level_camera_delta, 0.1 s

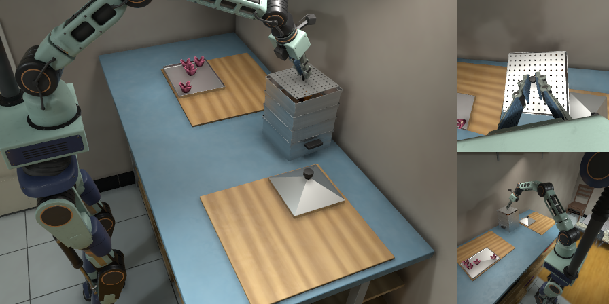R 236 692 1198, 40 84 37, 67 0 -74, 15. Base. Camera 1822, 0 65 76, 100 0 0

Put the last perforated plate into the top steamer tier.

R500511500500501501486 B500500500
